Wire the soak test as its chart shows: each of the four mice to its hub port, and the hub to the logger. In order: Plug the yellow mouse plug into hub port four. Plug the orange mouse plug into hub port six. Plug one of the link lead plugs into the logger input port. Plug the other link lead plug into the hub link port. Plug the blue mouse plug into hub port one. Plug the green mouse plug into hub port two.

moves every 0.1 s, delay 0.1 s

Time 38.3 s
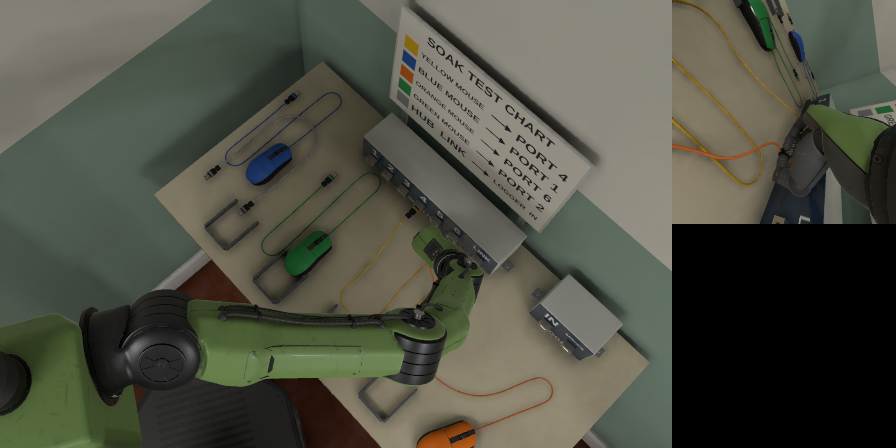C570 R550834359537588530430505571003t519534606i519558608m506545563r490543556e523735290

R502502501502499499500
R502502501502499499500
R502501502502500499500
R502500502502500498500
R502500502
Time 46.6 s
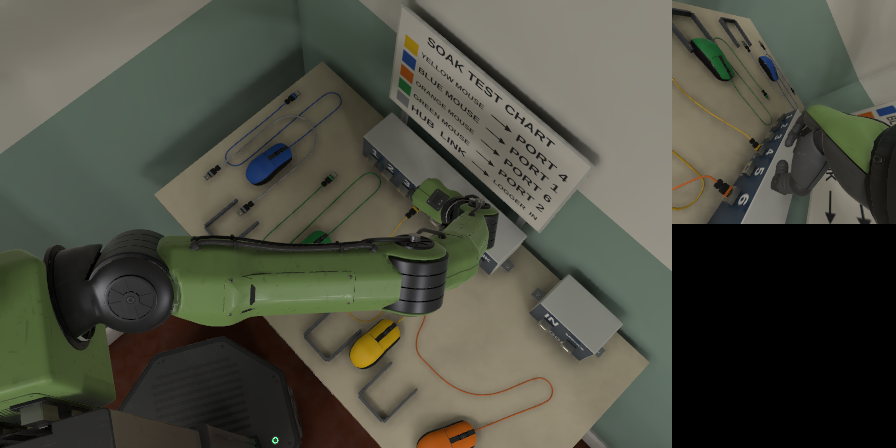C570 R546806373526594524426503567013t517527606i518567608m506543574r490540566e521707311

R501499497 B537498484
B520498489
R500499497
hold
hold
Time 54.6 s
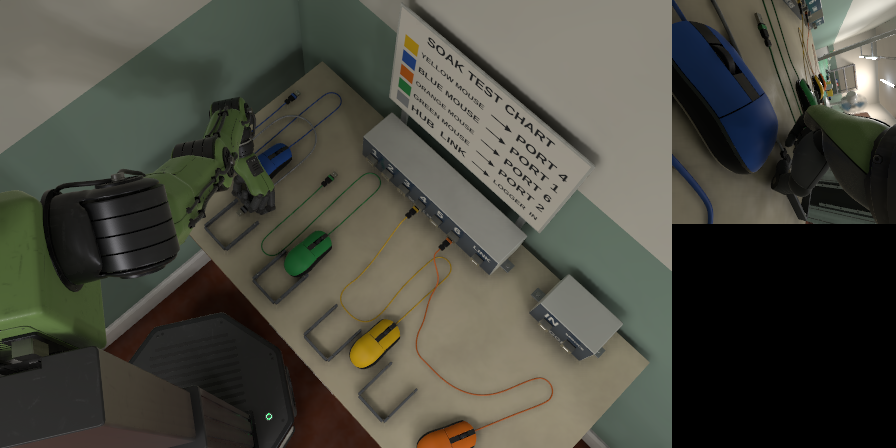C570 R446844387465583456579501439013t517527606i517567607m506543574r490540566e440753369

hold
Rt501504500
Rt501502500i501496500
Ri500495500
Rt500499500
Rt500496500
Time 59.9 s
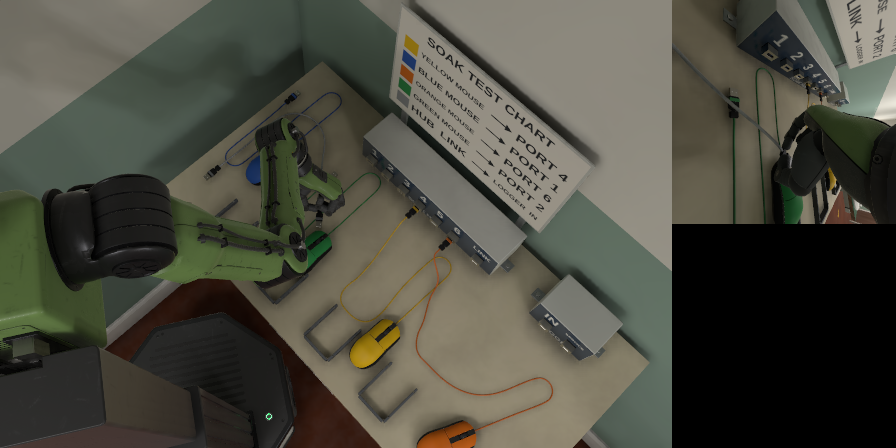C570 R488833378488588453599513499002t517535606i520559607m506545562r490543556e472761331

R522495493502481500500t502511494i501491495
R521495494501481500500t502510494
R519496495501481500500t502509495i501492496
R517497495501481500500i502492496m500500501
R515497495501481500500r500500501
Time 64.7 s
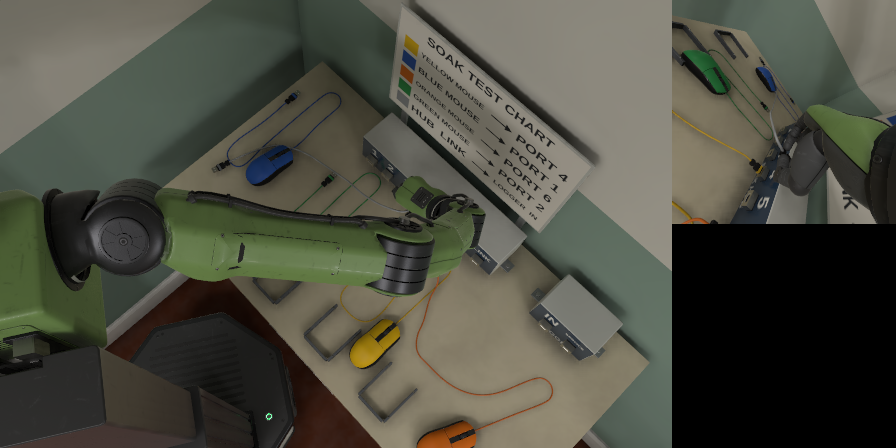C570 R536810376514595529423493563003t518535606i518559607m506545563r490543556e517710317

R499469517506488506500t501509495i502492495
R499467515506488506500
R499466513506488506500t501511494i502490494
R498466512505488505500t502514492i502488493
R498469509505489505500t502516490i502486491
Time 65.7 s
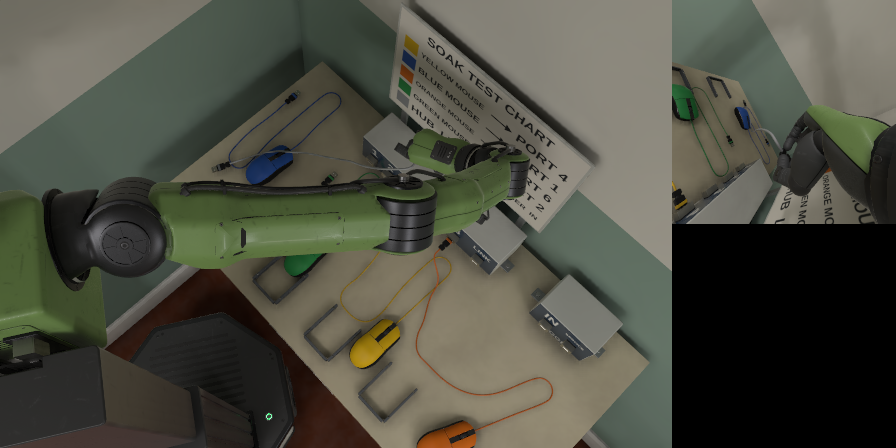C570 R535782388487589544409471531003t518535606i518559607m506545562r490543556e518703328

Rm500500501
hold
hold
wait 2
B498500503
B490500511
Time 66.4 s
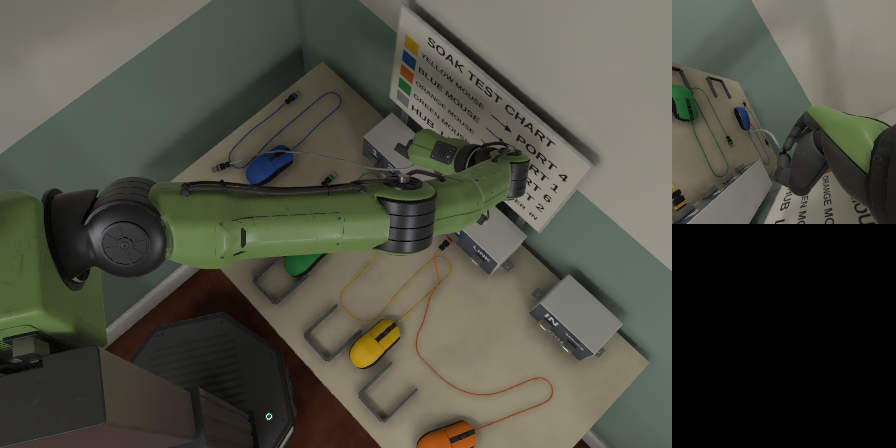C570 R535782388487589544409471531003t518535606i518559607m506545563r490543555e518704328

B478500525
R499499498 B465499540
R499499497 B454498553
R499499498 B445497562
B438496569
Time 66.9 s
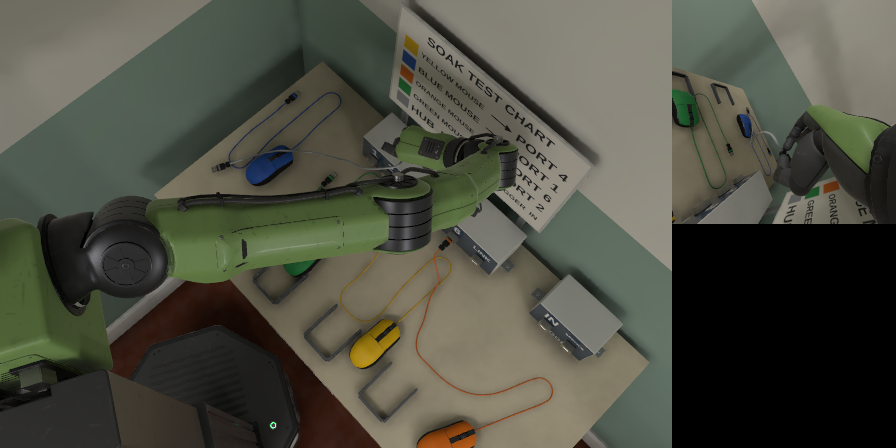C570 R527782389482589542407471521003t518535606i518559607m506545563r490543555e517704328

B434495575
R500500500 B432495577
B433495575
B436496570
B442496565
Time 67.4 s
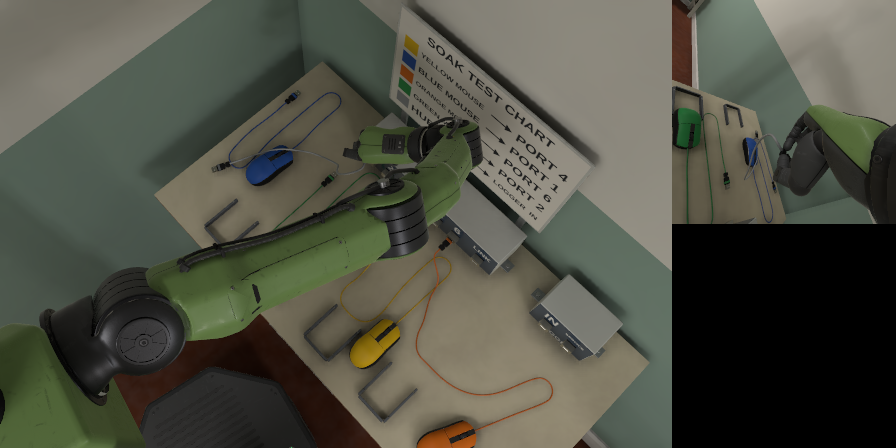C570 R508782388472589536404471496003t518535606i518559607m506545563r490543555e515703327

B450497556
R500500501 B460498545
B472499530
R500500501500500500500 B485499517
R500500501 B492499502
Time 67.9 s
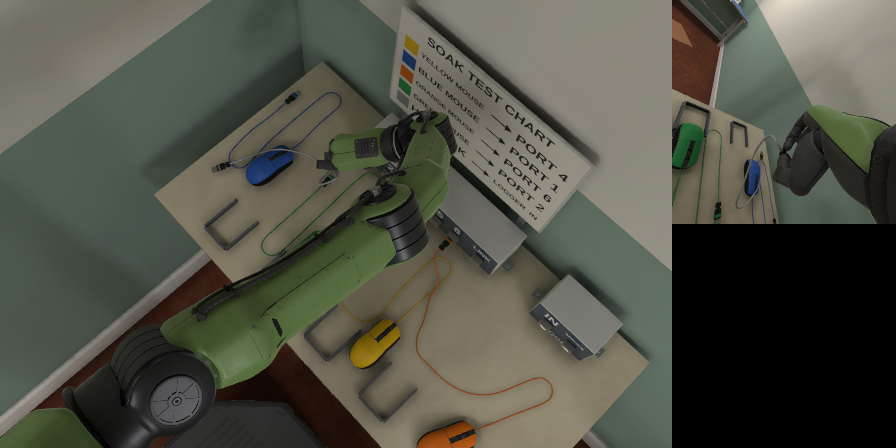C570 R496782384465589530407471478003t518535606i518559607m506545563r490543555e514703325

B486500485
R500500500 B471500468
R504499496t501510494i502491495r500500501 B456501453
R508498492t501513492i502489493 B446502441
Rt501510494i502491495 B440503432
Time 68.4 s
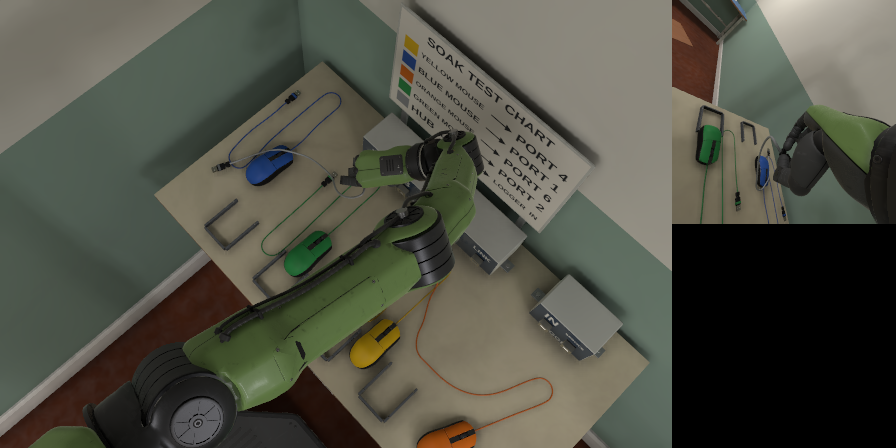C570 R513782373468589532405472484003t518535606i518559607m506545563r490543555e528704311

R501499497t501509495i502492496 B439504432
B443503437
B452503447
Rt501510494i501491495 B464502460
R497500503t501509495i501492495 B479501477
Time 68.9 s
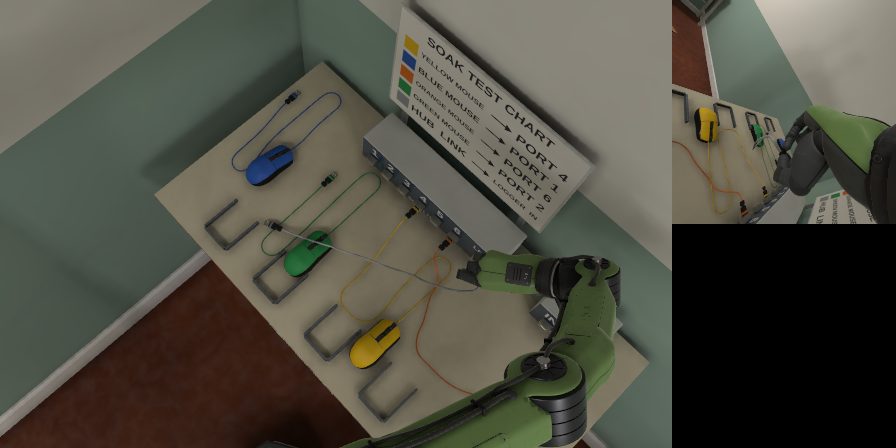C570 R562782327475589539404471505003t518535606i519559607m506545563r490543556e562704266

Rt501512494i501489495
R495501506
Rt501511494i502490495
hold
R502499497
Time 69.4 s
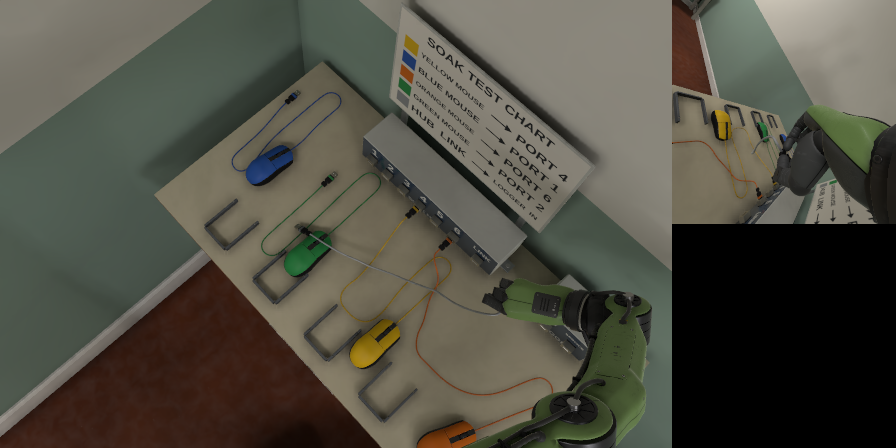C570 R568782319477589539405471509003t518534607i518558608m506545563r490543556e567704257

hold
hold
hold
hold
hold
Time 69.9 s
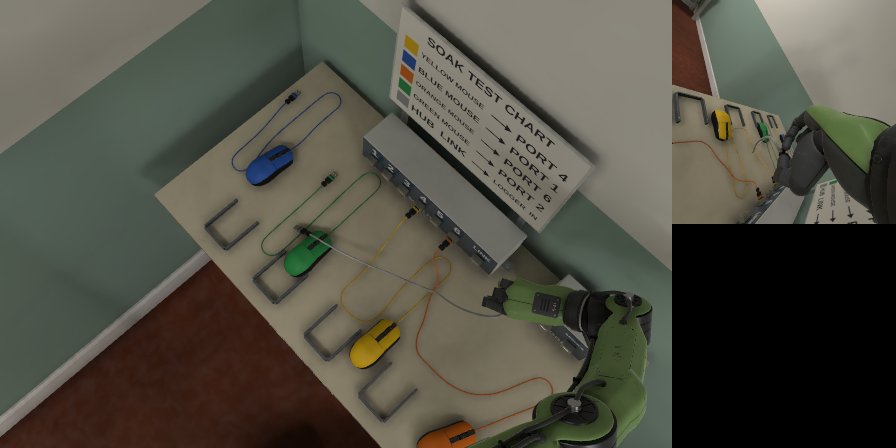C570 R569782319477589540405471509002t518535606i520558608m506545563r490543556e567704257

hold
hold
hold
hold
hold
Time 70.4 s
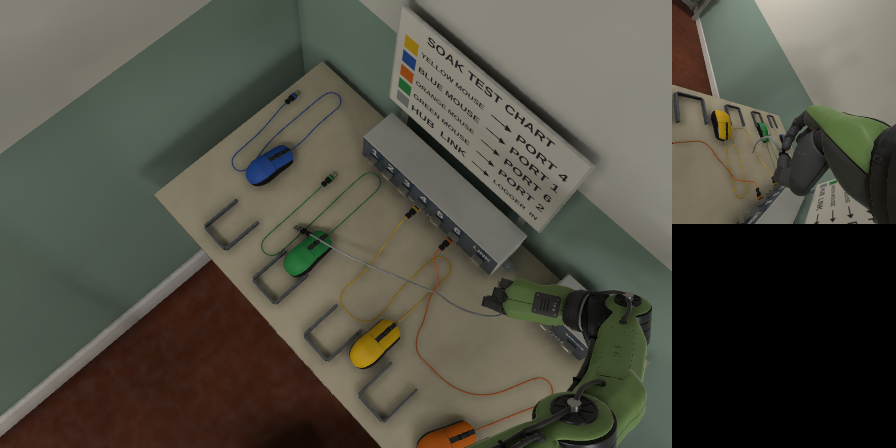C570 R569782319477589540405471509002t518535606i520558608m506545563r490543556e567704257

hold
R505500497500501500500
R510500495499503499500
R516501493498504499500
R519501491498505498500
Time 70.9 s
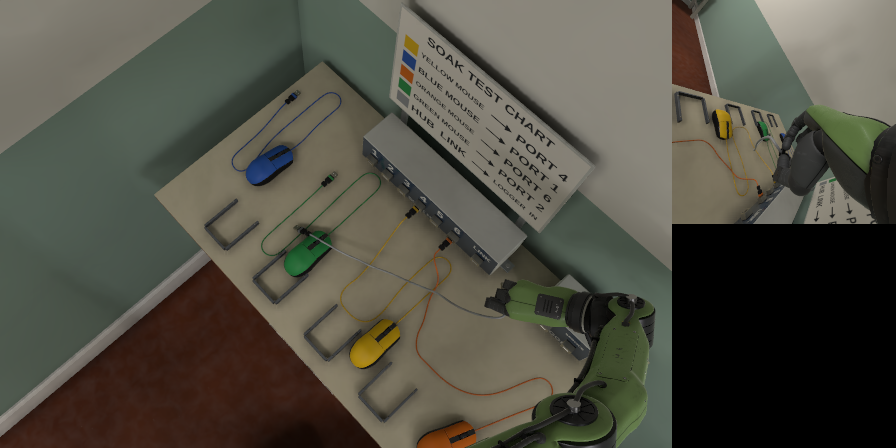C570 R571782318478589540405471511002t518535606i520558608m506545563r490543556e567704257

R521500488498505498500
R521500488498505499500
R521500487498506499500
R521500487498506498500
R520499487498505498500
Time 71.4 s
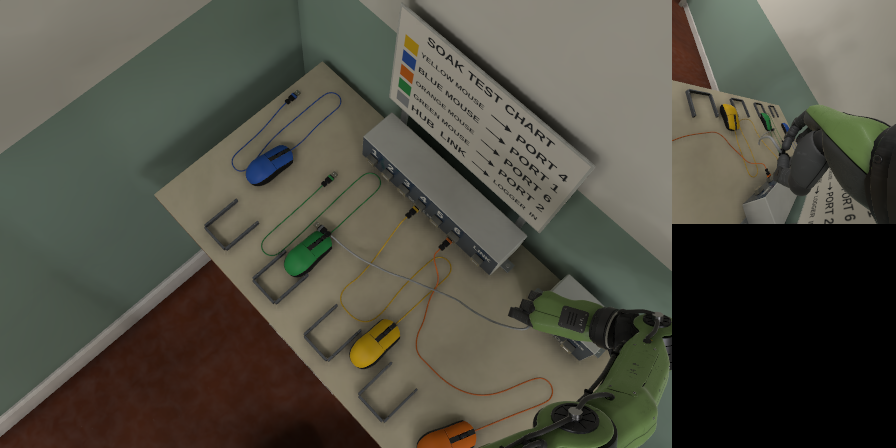C570 R582782312484591538406474521002t518535606i520558608m506545563r490543556e567706254

R519499487498505498500
R516499489498505499500
R511499491499504499500
R506499495
hold
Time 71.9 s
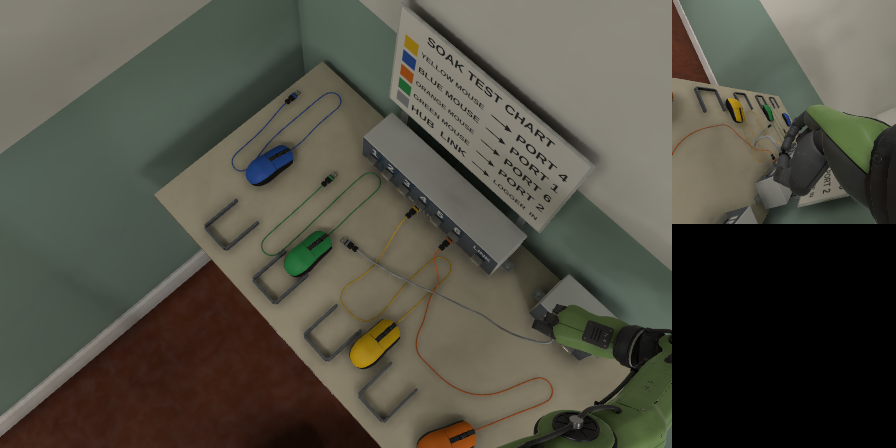C570 R591782306489592536407477529002t518535606i520558608m506545563r490543556e568708252

Rt502511494i500490494
hold
hold
hold
hold
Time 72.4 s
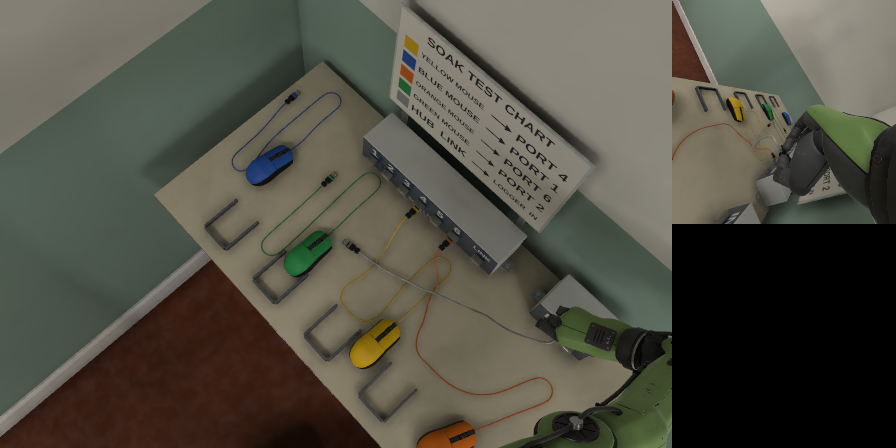C570 R591782306490592537407478530003t518534607i518558607m506545563r490543556e568708252

R498504501499501499500
R497510502498502498500
R495517503497504497500
R494523504497506496500
R491529503496507495500
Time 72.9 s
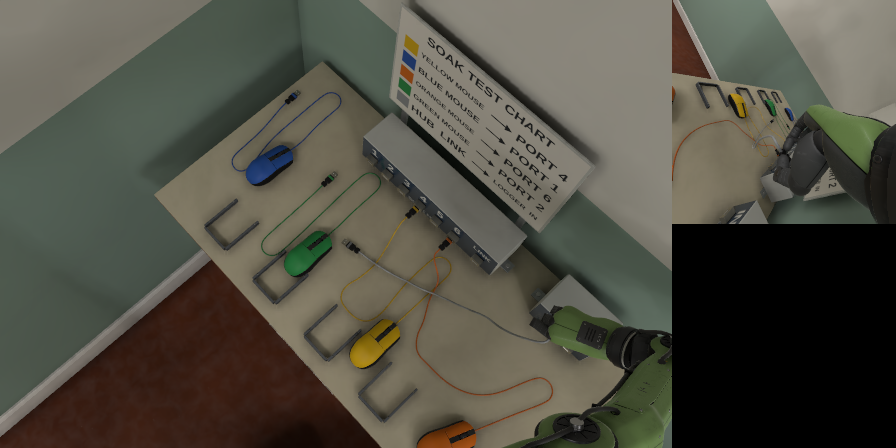C570 R590787307494594534408481534003t518534607i518558607m506545563r490543556e568708251

R489533502495508494500t502514492i502489493
R487535500494509493500t503516491i503487492
R485534498494510493500t503518489i504485490
R484532496494509493500t503520488i504483489
R485528494495509493500t503522485i504481487
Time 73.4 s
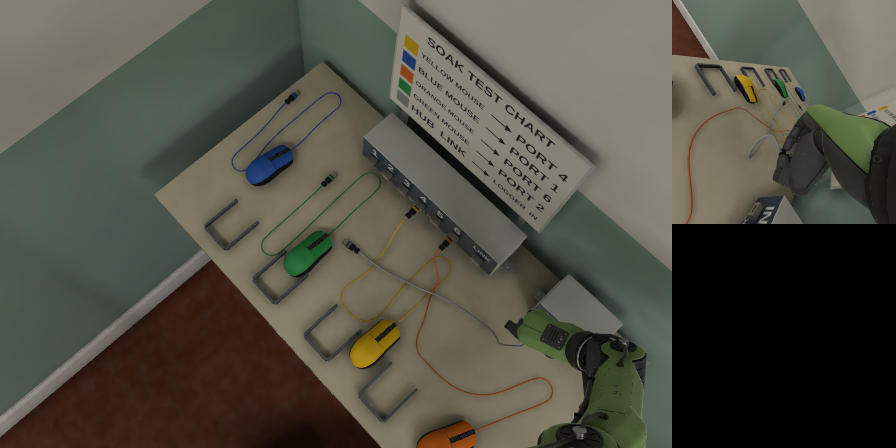C570 R584804307509596525413495549003t518534607i518558607m506545563r490543556e569708249

R486523493496507494500t503523485
R488518493497506495500
R491513494497505496500i504480486
R494508495498503497500t503519488i503483489m500500499r500500499
Rt502515491i502487492m500500498
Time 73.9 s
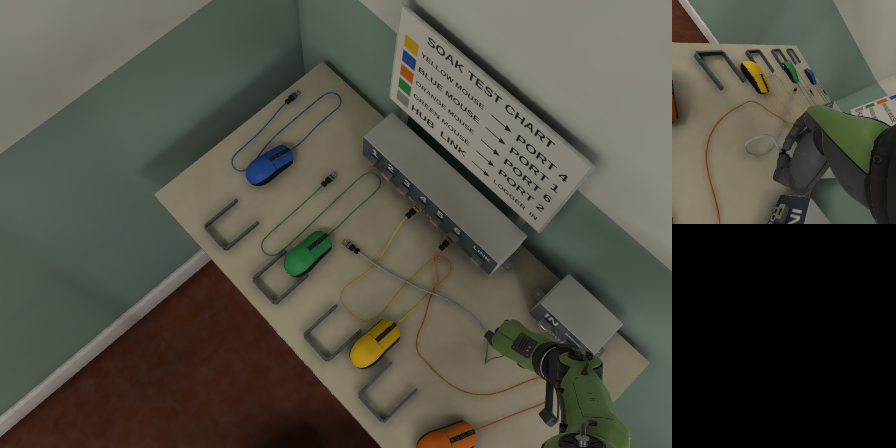C570 R579814303520596517419507559002t518535607i519558607m506545563r490543556e569708246

R498501499t502511494i502491495m500500499
R499500500
Ri500490494m500500501
hold
hold
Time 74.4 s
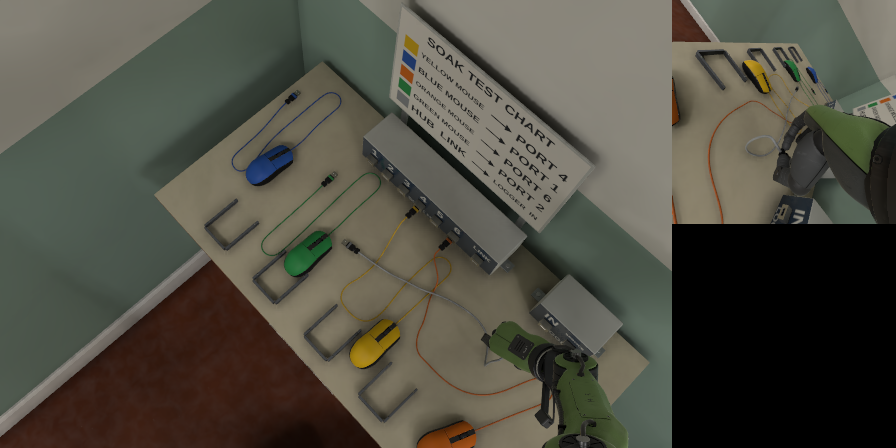C570 R578815302521596516419508559002t518535607i520558608m506545562r490543555e569708246

R500502500
R500508500e500509500
R500517500e500517500
R500524500e500523499
R500526501e500525499
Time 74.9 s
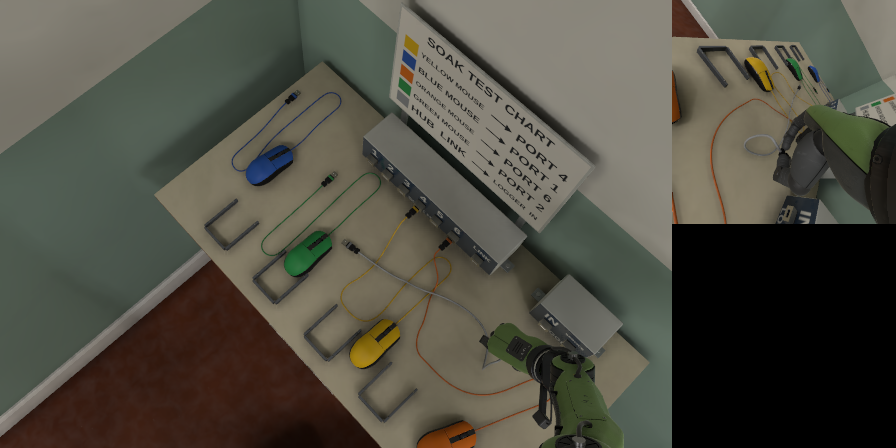C570 R578820302521596517419508559002t519535607i521558608m506546562r490543555e569711246

R500522501e500522501
R500514501e500515501
R500505500
hold
hold
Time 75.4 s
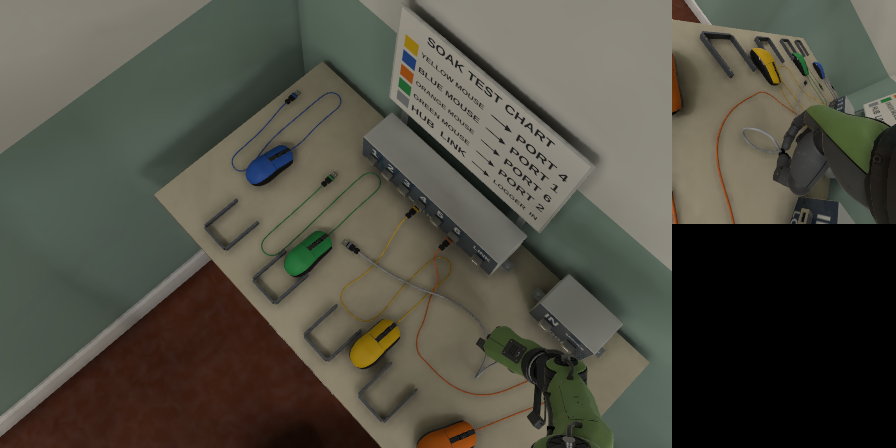C570 R578827303521596516419508559002t518535607i521558608m506546562r490543555e569720246

hold
hold
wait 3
R504501502501502499500
R508501505503503499500
R513503507506505498500
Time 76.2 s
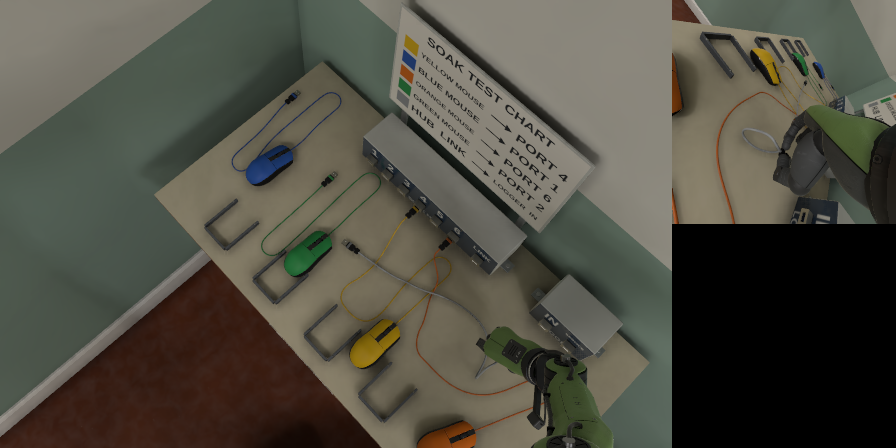C570 R579827303522596517420508559002t518535607i521558608m506546562r490543555e569720246

R517504509507506497500
R518506508507507497500
R517506507507506497500
R515508505507506497500
R513508504506506497500t503511494r500500501
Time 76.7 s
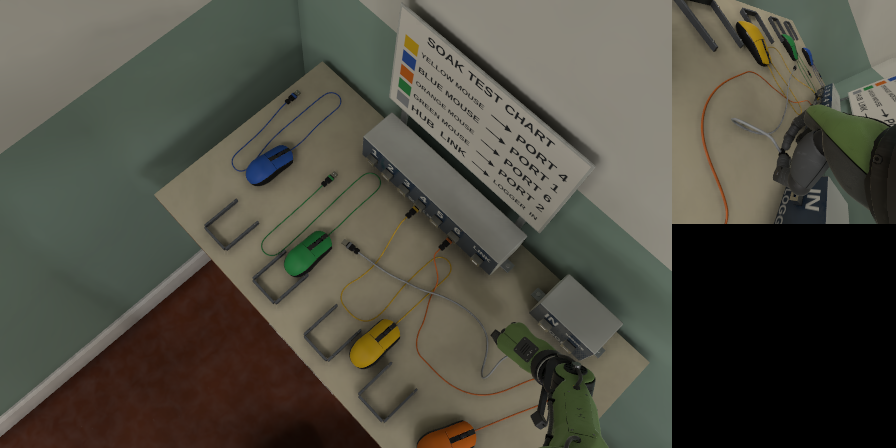C570 R587829307528593525427504568002t518535607i521558608m506546562r490543555e567728242

R511508504505506498500
R510508503505505498500
R509507503504504497500
R507506504503503497500
R506503505503502497500
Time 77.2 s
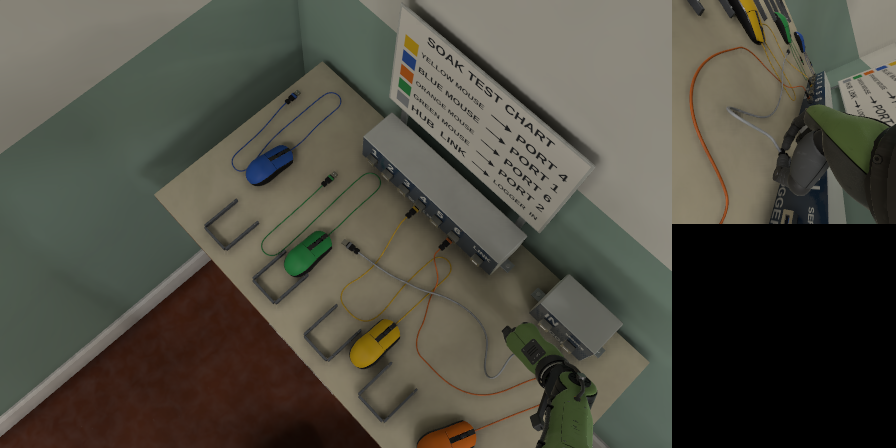C570 R593833309534589530433500575002t519535607i521558608m506546562r490543556e564737240

R504502504503500497500
hold
hold
hold
hold
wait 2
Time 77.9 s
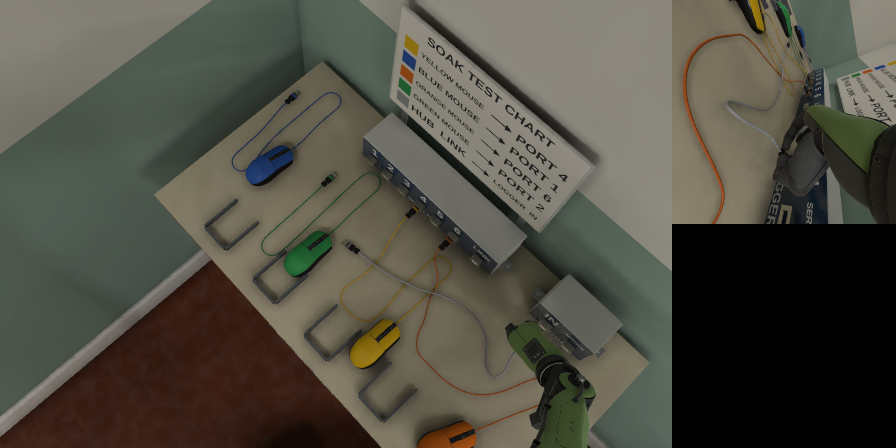C570 R595834311537587533434500575002t519535607i521558608m506546562r490543556e562739240

hold
R501500501500500499500
R502499502500500497500
R502500503
R502500502501499498500
R502501502
R502500502501500499500
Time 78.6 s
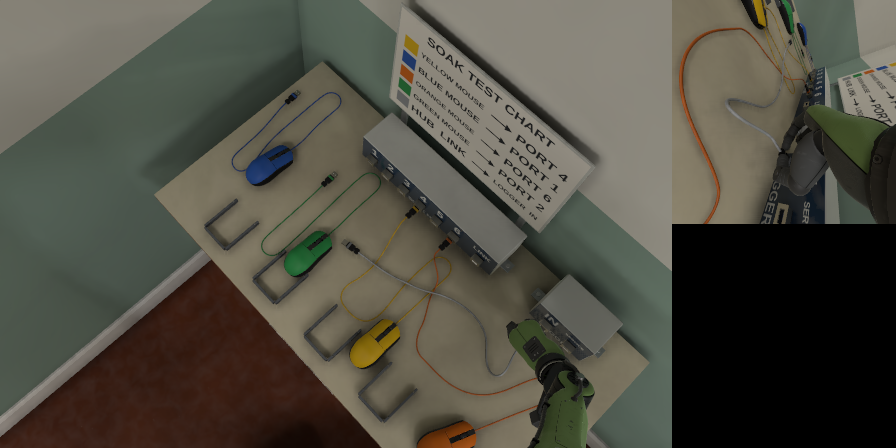C570 R596834312540585534434501575002t519535607i521558608m506546562r490543556e562740241

R502500502501500499500
R501500501501500499500
R501500501501500499500
hold
Rt504513493i500489494
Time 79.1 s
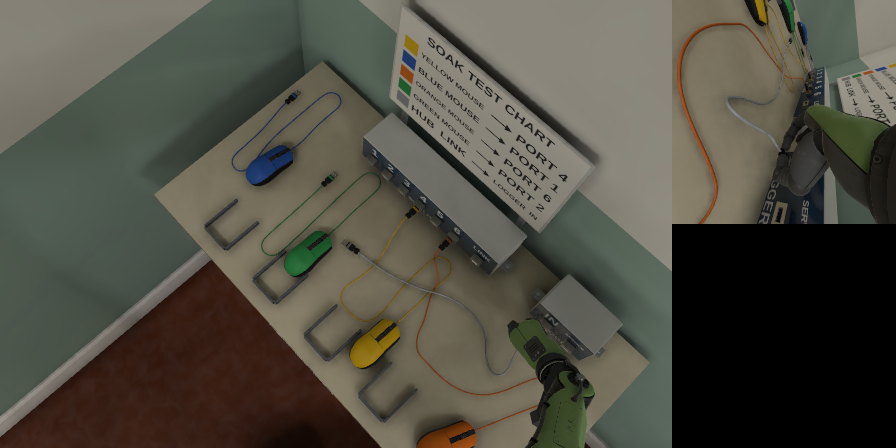C570 R597834312541584535434501575002t519535607i521558608m506546562r490543556e561741241

Rt503515491i500487492
Rt504518489i502484490
R501500501t503514492i500487492r500500499
R501500502501500499500
R503499501t502516491
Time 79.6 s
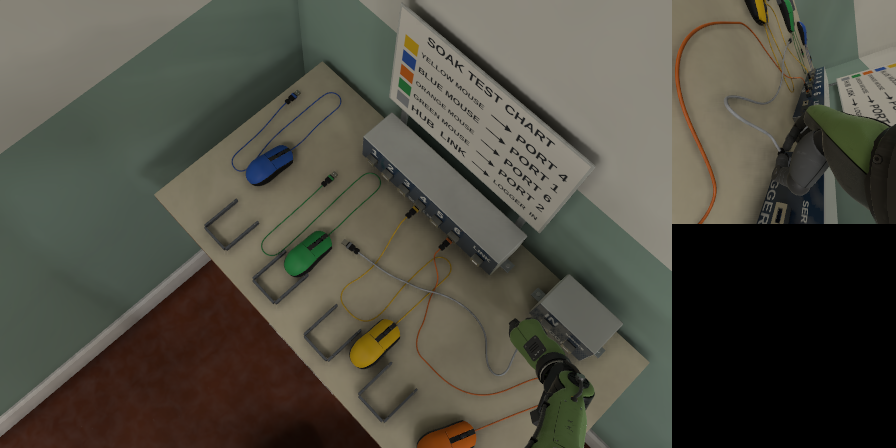C570 R597834313541584536434501575002t521535607i518558608m506546562r490543555e561741241

R505500501501500498500t502518489i503485491
R506500502t502520487i504484489r500500501
R507500503501501498500t502522486i504481488
R508499504501501498500t502523485i504481487
R509499505502501498500t500522486i505480487
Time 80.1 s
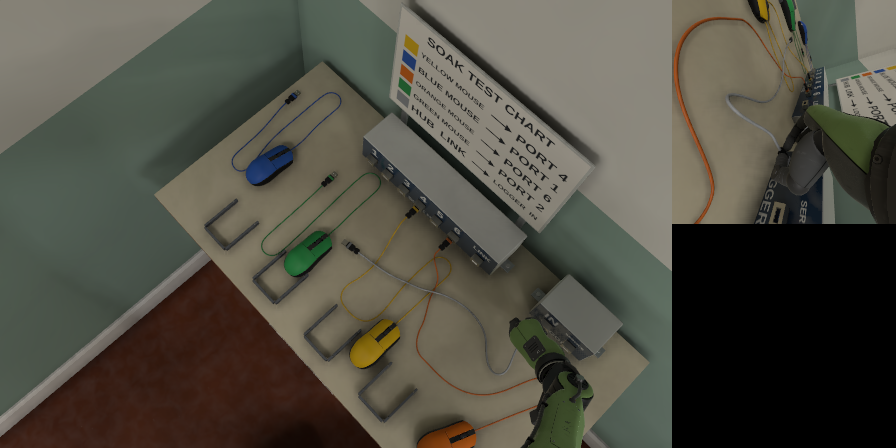C570 R597834313543582537433501575002t521535606i518559607m506546562r490543556e560742242

R511499505502501498500
R510501505501501498500
hold
hold
hold
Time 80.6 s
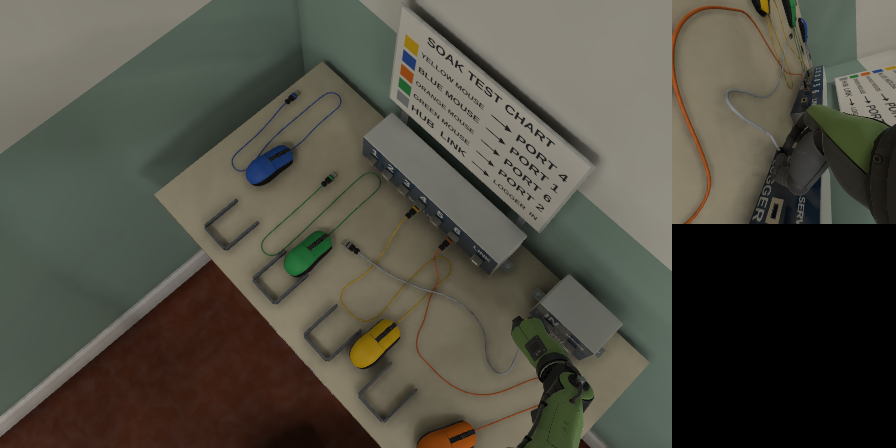C570 R599834314545580539434501575002t521535606i518558607m506546562r490543556e559744243

hold
R504500502
R501500501498500501500
R500500500498500502500
R498500500498500502500
R498500499
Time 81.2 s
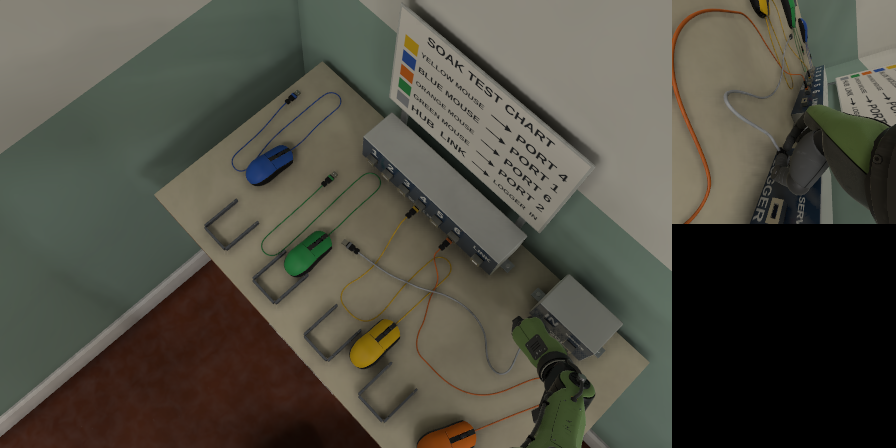C570 R599834314544582538434501575002t521535607i518558607m506546562r490543556e560743242

hold
R500501500
R501500501501500499500t500518489i503485490
Rt500506497i501494497
Rt500499500i500501500
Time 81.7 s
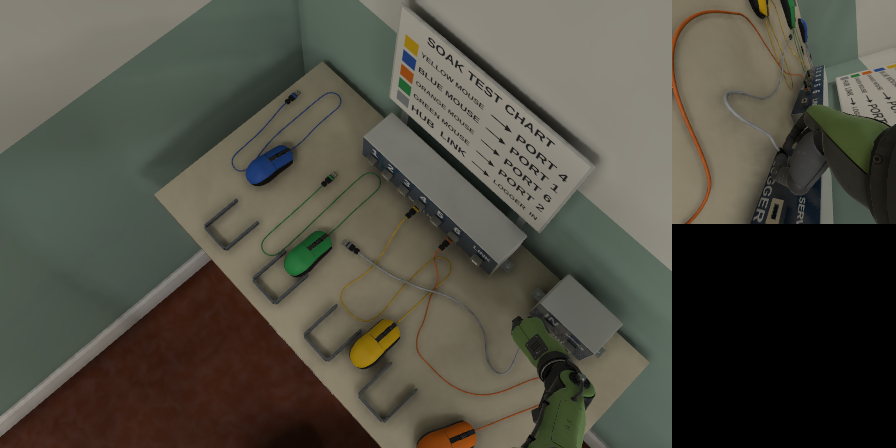C570 R598834314544582538434501575002t521535607i519558608m506546562r490543556e560743242

Rt500498500i499502500
Rt500496500i499504500
Rt500495502i499505501
Rt498493502i499509501m500499505r500498504
Rt497496500m500499506r500497506
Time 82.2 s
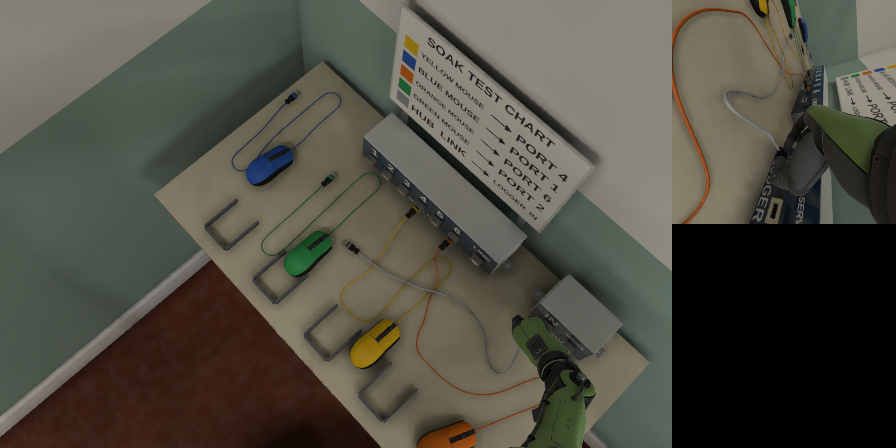C570 R599834314544582538434501575009t521530608i518562608m506545562r490543556e560743242

Rt497498498i499503500m500500506r500497507
Rm500500506r500499506
Rm500499505
Rm500499504
R500500499m500499503r500500501
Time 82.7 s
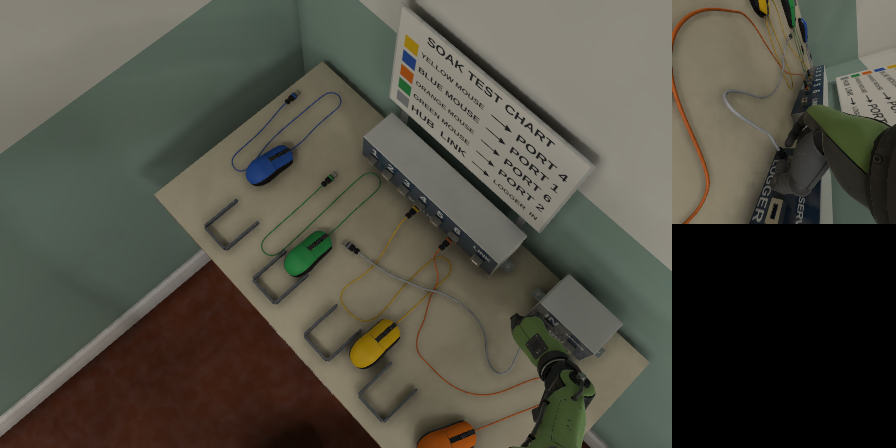C570 R599834314544582538434501575013t518527606i517567608m506544573r490540565e560743242

hold
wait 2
R499497500499500501500
R499495499498500502500
R499493499498500502500
R499493498498499502500
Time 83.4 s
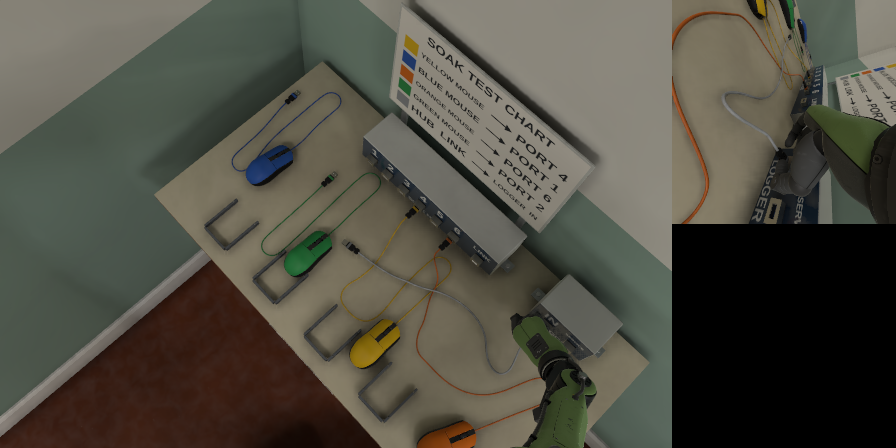C570 R598833314543583536434501575013t518527606i517567608m506543574r490540566e561741242

R498492498498499503500
R497493497497499503500
R496492497496499504500
R495492496496499504500
R492492497495500506500
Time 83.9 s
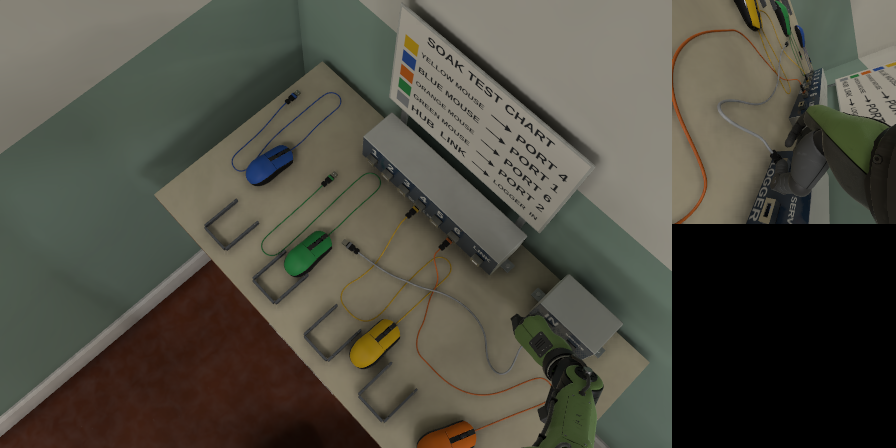C570 R597830313538587533432502574013t518527606i517567608m506543574r490540566e564736242

R487493499495501507500
R479496508497505508500
R473500516499509509500
R468503522500512509500
R465505523501514509500
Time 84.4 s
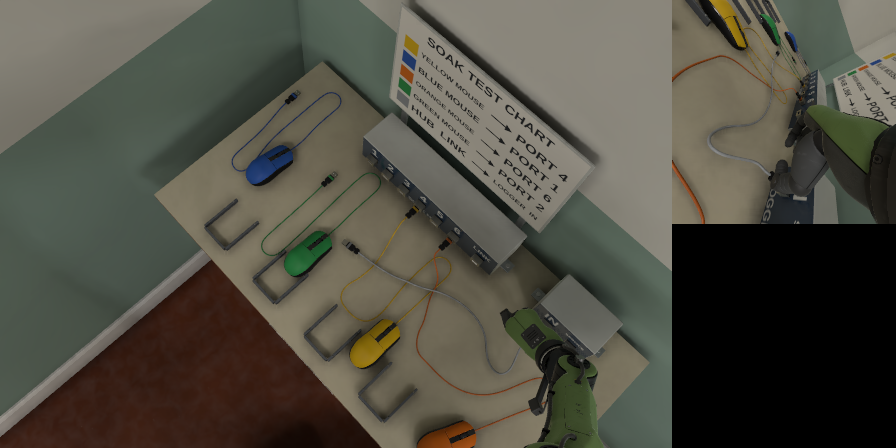C570 R589828315528593525437498578013t518527606i517567608m506543574r490540566e566731244

R465505523502516509500
R465505521502516510500
R467505519503516510500
R468505517503516509500
R469504516502516509500
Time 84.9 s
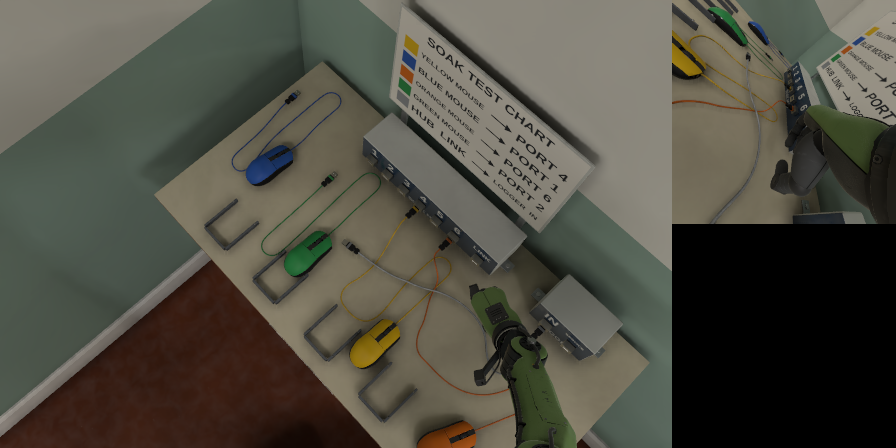C570 R571831326518596521462487592013t518527606i517567608m506543574r490540566e564735244

R469503515502516509500
R470504515502516510500
R470504515502516510500
R471503515502516509500
R471502514501516509500
